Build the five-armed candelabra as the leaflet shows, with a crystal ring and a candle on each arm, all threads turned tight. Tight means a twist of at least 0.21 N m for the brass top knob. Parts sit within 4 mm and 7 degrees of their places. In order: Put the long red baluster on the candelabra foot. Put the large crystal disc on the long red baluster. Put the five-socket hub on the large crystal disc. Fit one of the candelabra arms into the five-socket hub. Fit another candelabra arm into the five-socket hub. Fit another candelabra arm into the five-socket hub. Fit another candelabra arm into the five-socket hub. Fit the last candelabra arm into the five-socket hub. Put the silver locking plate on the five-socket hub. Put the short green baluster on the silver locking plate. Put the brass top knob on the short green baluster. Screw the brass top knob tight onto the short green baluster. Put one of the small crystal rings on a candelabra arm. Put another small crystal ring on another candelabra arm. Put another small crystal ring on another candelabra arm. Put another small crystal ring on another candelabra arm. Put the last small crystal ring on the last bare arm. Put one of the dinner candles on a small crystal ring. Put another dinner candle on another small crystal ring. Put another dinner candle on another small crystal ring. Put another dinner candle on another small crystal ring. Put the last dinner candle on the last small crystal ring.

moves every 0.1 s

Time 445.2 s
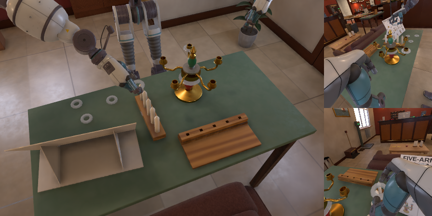C552 R480673421556580522538499407030t524524635i524592637m509556579e343576461 L605668519468594512535500594040t522484646i522401647m508446593e627580641

R513488502
R502498500
hold
hold
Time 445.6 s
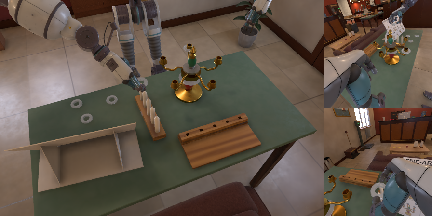C552 R482672421556580522538499407030t524524635i524592637m509556579e344575460 L605668519468594512535500594040t522484646i522401647m508446593e627580641

hold
R519488504500501500500e507505494
R539477507
R550476512500502500500
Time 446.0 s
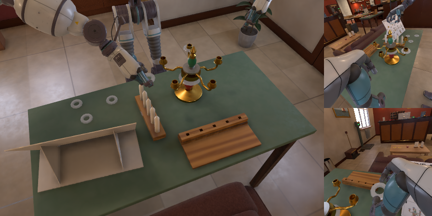C552 R492666423557580522537499407030t524524635i524592637m509556579e348575457 L605668519468594512535500594040t522484646i522401647m508446593e627580641

R552480513e535499475
R552486516500502501500e540500474
R552490517499502501500e544503474
R552494519499502500500e547506475
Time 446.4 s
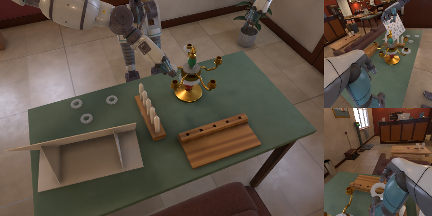C552 R513660430556580520534499406030t524524635i524592637m509556579e364575446 L605668519468594512535500594040t522484646i522401647m508446593e627580641

R552499521500502500500e550509475
R553499521500502500500e552509477
R552500520499502500500e554509480
R552499520499502500500e556508483
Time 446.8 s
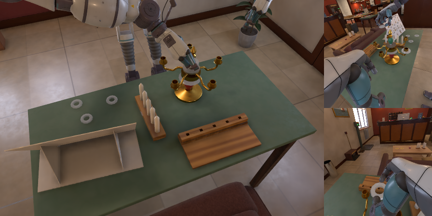C552 R535660438556581518531499405030t524524635i524592637m509556579e386578437 L605668519468594512535500594040t522484646i522401647m508446593e627580641

R552500521500502500500e558508486
R552500522500502500500e560507488
R552500521499502501500e560507492
R551501523499502501500e560508495
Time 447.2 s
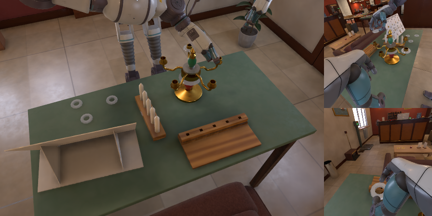C552 R556660447556581516529499404030t524524635i524592637m509556579e411581432 L605668519468594512535500594040t522484646i522401647m508446593e627580641

R549502525499503500500e558508498
R540512532e553515500
R530518538500502500500e546522503
R516525542e535527504
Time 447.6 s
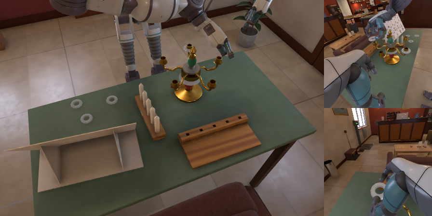C552 R572666461556582514526499403030t524524635i524592637m509556579e433587433 L606669519468594513535500594040t522484646i522401647m508446593e627580641

R505528542e526528505
R499531535499500500500e518529505
R498529525e509536506
R498525513e498540506
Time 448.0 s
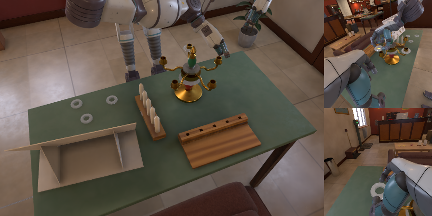C552 R571678474556582514526499403030t524524635i524592637m509556579e441599435 L605668519468594512535500594040t522484646i522401647m508446593e627580641

R499520505e495531504
R499510500
hold
hold
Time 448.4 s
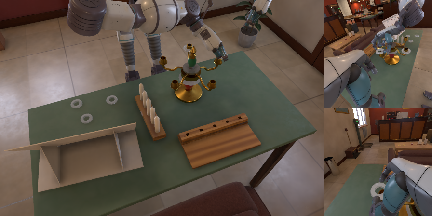C552 R571681475556582514526498403030t524524635i524592637m509556579e440607436 L605668519468594512535500594040t522484646i522401647m508446593e627580641

hold
R498502499500501501500
R496504498500501502500 L500500500
R495505498500500502500
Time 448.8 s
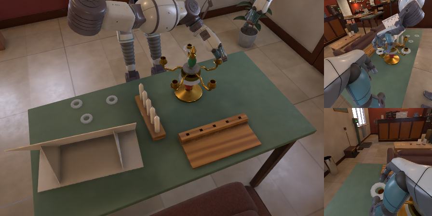C552 R570683474555583513525499403030t524524635i524592637m509556579e440608436 L605668519468594512535500594040t522484646i522401647m508446593e627580641

R496504498500500502500
hold
R499500500
R500500500
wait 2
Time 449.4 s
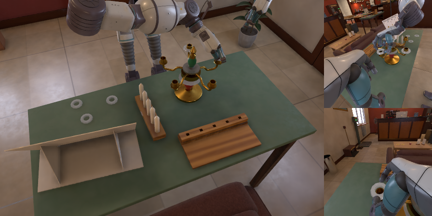C552 R569683474554583513525499403030t524524635i524592637m509556579e439607436 L605668519468594512535500594040t522484646i522401647m508446593e627580641

R500502500499500500500
R500504499
R499506499
R499505500
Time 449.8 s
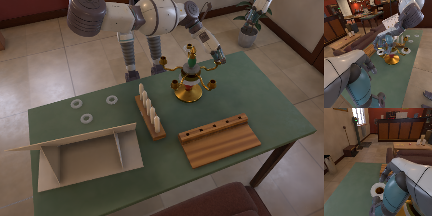C552 R569685474554584512525498403030t524524635i524592637m509556579e439609436 L605668519468594512535500594040t522484646i522401647m508446593e627580641

hold
R500501500
hold
hold
R500505500e500500500
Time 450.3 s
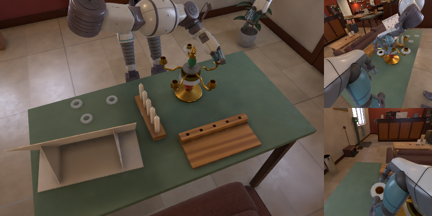C552 R569686474554584512525498403030t524524635i524592637m509556579e439609436 L605668519468594512535500594040t522484646i522401647m508446593e627580641

R500509500501499500500e500503501
R499511500e498506501
R499509500e498506501
R499505500500500499500e499503501
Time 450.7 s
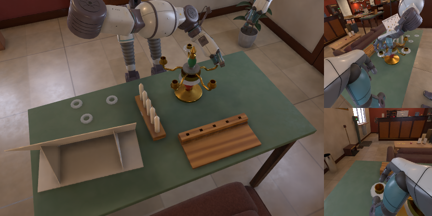C552 R569690474553583514526499403030t524524635i524592637m509556579e439611437 L605669519468594512535500594040t522484646i522401647m508446593e627580641

Re500501500
R500501500
hold
Rt499508498i501492498
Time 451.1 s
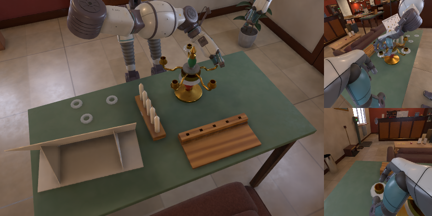C552 R569690474554583514526499403030t524524635i524592636m509556579e439611437 L605668519468594512535500594040t522484646i522401647m508446593e627580641

Rt500503499i501497499
Rt500500501i500500501
Rt500499502i500501502
Rt499499503i499502503
Rt498499502i499502503
Rt500496506i498503506
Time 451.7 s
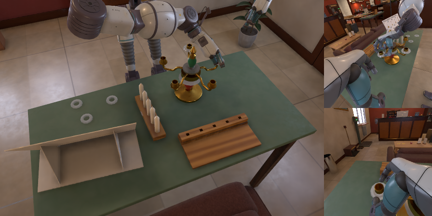C552 R569690474554583514526499403032t524522638i524595639m509556579e439611437 L605668519468594512535500594040t522484646i522401647m508446593e627580641

Rt497493510i498502508m500499504
Rt500493508i498504508m500500507
Rt496498503i499503503m500500507
Rm500500508
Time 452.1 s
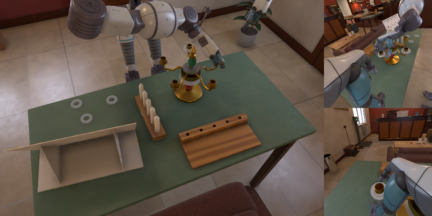C552 R569690474554583514526499403042t522515647i522600649m509555585e439611437 L605668519468594512535500594040t522484646i522401647m508446593e627580641

Rt500501499i500500499m500500506
Ri500500499m500499505
hold
R500498500m500500502
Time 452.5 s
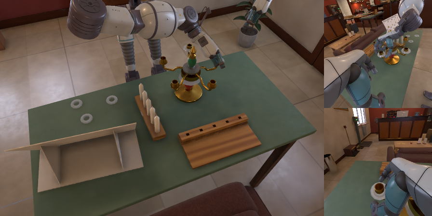C552 R569690474554583514526499403040t522516646i522600647m509554592e439611437 L605668519468594512535500594040t522484646i522401647m508446593e627580641

R500490500
R499481500
R493472499500498500500e490477494
R485466497500496500500e480469492
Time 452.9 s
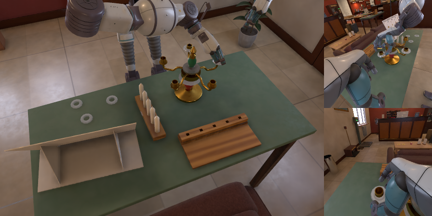C552 R568683474554583514527499404040t522516646i522600647m509555593e437607435 L605668519468594512535500594040t522484646i522401647m508446593e627580641

R474462494500493500500e464464491
R465463493501491500500e452464493
R460463492501490500500e445462496
R460463492501490499500e443461500
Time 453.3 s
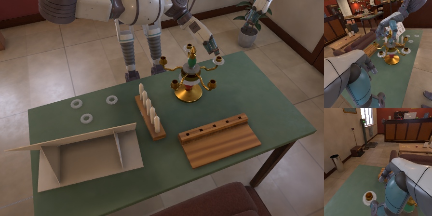C552 R555667471552583520537499407040t522516646i522600647m509555593e419592432 L605668519468594512535500594040t522484646i522401647m508446593e627580641

R459464492501490499500e441461504
R458466492501489500500e439461508
R456469491501488500500e438462514
R454473490501488500500e436463519
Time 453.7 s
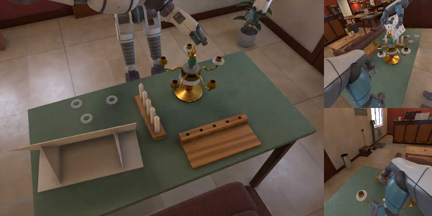C552 R537653468550582528551499414040t522516646i522600647m509555593e394576435 L605669519468594512535500594040t522484646i522401647m508446593e627580641

R451477489501488500500e436464524
R449482489501487500500e439462528
R447487489501487500500e444459532
R448491489501487500500e452460533
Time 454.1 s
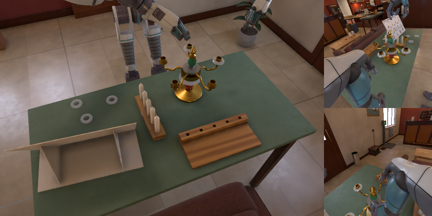C552 R516646464544582537565499424040t522516646i522600647m509555593e369562446 L605668519468594512535500594040t522484646i522401647m508446593e627580641

R456495491501489500500e464467529
R465499492502491500500e478470522
R470500493501491500500e494461518
R474504494501492501500e501458514
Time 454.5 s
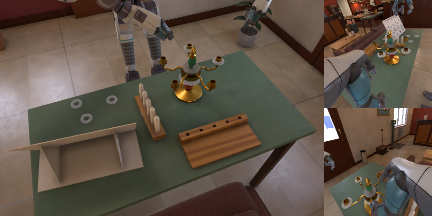C552 R500644461540581544575499434040t522516646i522600647m509555593e357550456 L605669519468594512535500594040t522484646i522401647m508446593e627580641

R480502494500495501500e502471510 Le500503502
R485504495500497501500e492495507
R486507497501497501500e482519505
R486503497501496500500e474531508
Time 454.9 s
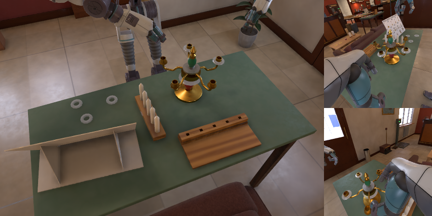C552 R493646459537581546579499438040t522516646i522600647m509555593e353547460 L606669519468594512535500594040t522484646i522401647m508446593e627581642

R484504497501496500500
R485504498500496500500
R482507497500495500500
R471515495500493500500
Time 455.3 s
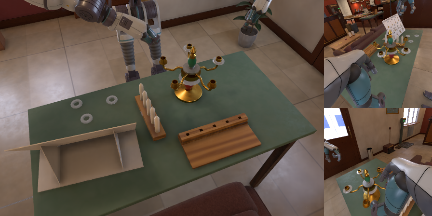C552 R486647458534581548582499443040t522516646i522600647m509555593e342561464 L605668519468594512535500594040t522484646i522401647m508446593e627581642

R461527493501491500500
R458535492501490499500e476540519
R463540492501491499500e486530512
R469543494501492500500e493525506
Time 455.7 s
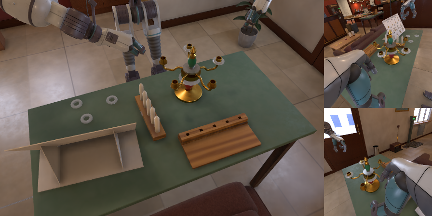C552 R470661455528580553589499454040t522516646i522600647m509555593e332577471 L605668519468594512535500594040t522484646i522401647m508446593e627581642

R474547495501493500500e498523502
R476548495500493500500e501521499
R476548495500494500500e503519497
R475550496500494501500e504520496
